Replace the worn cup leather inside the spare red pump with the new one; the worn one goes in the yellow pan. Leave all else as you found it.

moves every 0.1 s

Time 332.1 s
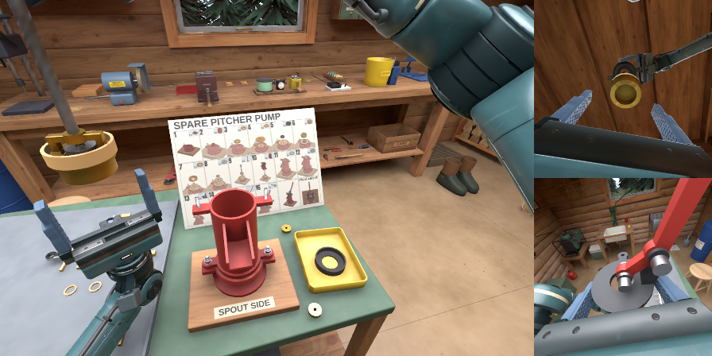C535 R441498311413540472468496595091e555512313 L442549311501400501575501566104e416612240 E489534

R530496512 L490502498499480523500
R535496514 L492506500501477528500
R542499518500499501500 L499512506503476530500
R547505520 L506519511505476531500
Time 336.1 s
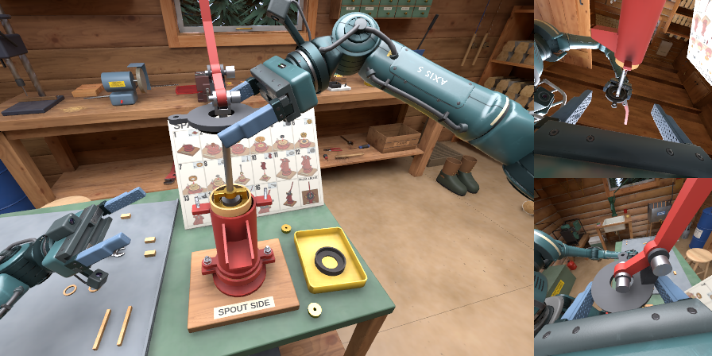C535 R479534328413541471467496594091e589540311 L444571322590459518480500598104e388595237 E489534

R501492500
R501492500
R501491500
R502493500
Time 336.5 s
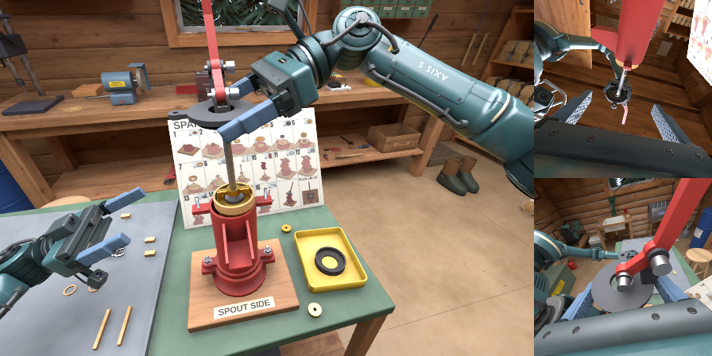C535 R480532329414541471467496594091e588539312 L444570322590459518480500598104e388595237 E489534

hold
hold
hold
hold
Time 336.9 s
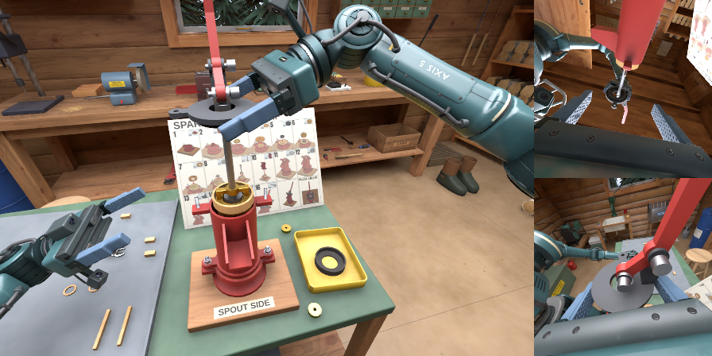C535 R480532329413541471467496594091e588539312 L444570322590459518480500598104e388595237 E489534

hold
hold
hold
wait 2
R501496499
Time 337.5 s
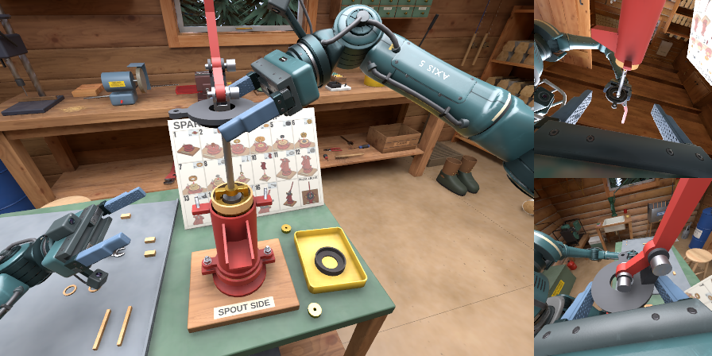C535 R480532329414541471467496594091e588539312 L444571322590459518480500598104e388595237 E489534

R501497498
R501498498
R501498499
R501499500
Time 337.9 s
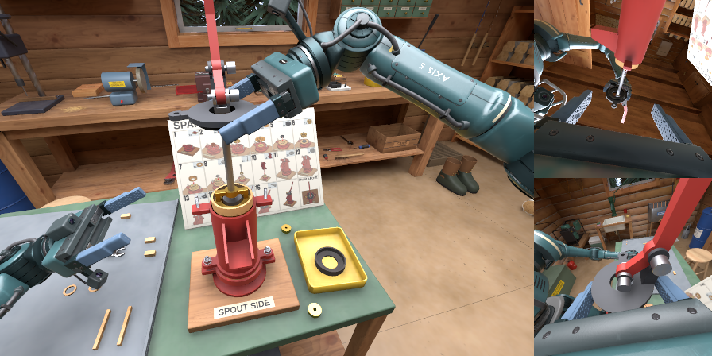C535 R480533328414541471467496594091e589539311 L444571322590459518480500598104e388595237 E489534

R501499500
R501499499
R501500499
R501501499
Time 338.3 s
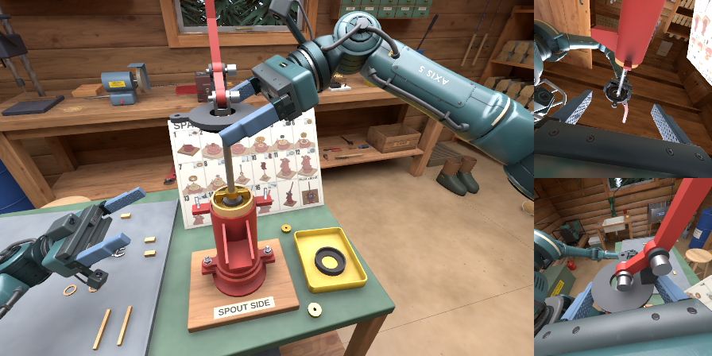C535 R480534329413540471467496594091e589540311 L444571322590459518480500598104e388595237 E489534

hold
hold
hold
hold
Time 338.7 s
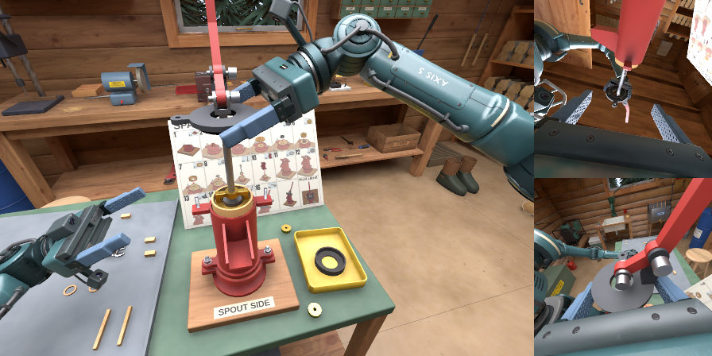C535 R480534329413541471467496594091e589540311 L444571322590459518480500598104e388595237 E489534

R500498499
hold
hold
hold
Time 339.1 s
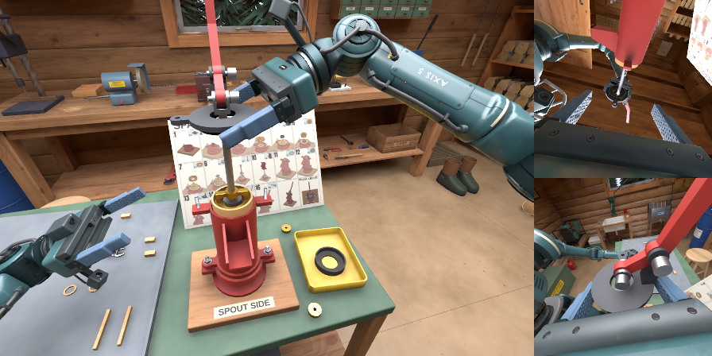C535 R480534329413541471467496594091e589540311 L444571322590459518480500598104e388595237 E489534

hold
R501496499
R501494498
R501493498
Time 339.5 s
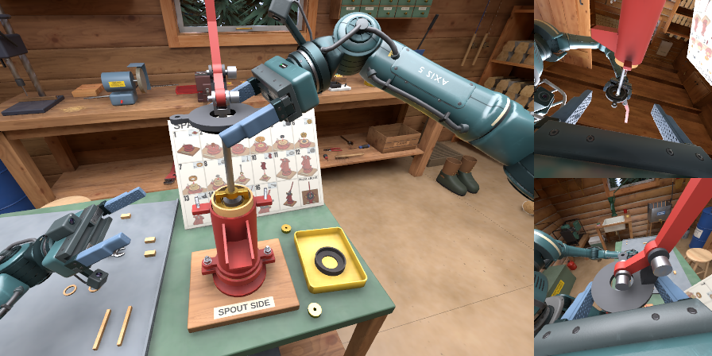C535 R480534328413541471467497594091e589540311 L444571322590459518480500598104e388595237 E489534

R501493498
R501494499
R500494499
R500493499
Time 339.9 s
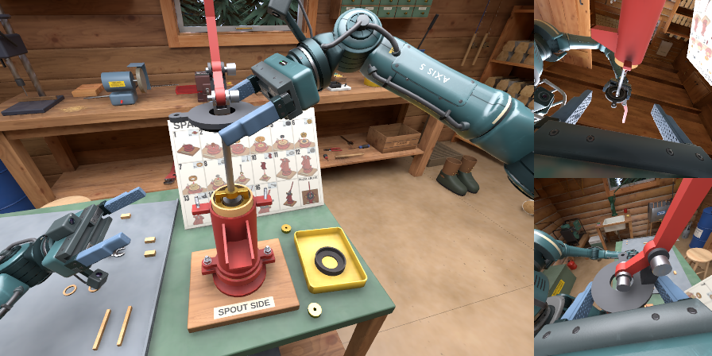C535 R480533328414541471467497594091e589539311 L444571322590459518480500598104e388595237 E489534

R501492500
hold
hold
R500496500
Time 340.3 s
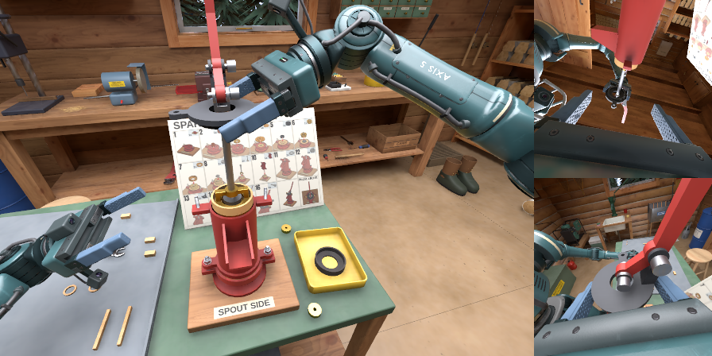C535 R480532328414541471467496594091e589539311 L444570322590459518480500598104e388595237 E489534

hold
R501496501
hold
hold
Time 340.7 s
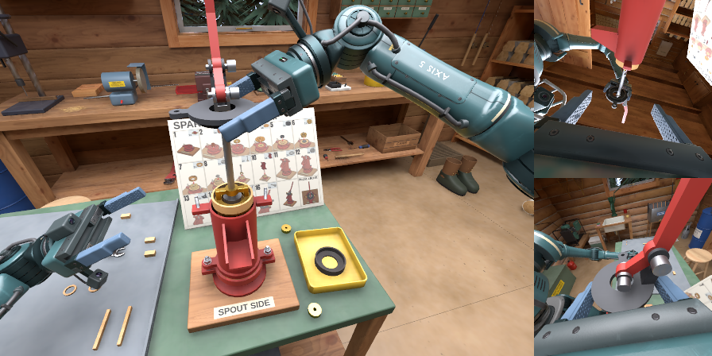C535 R480532329413541471467496594091e588539312 L444571322590459518480500598104e388595237 E489534

hold
hold
hold
hold
hold
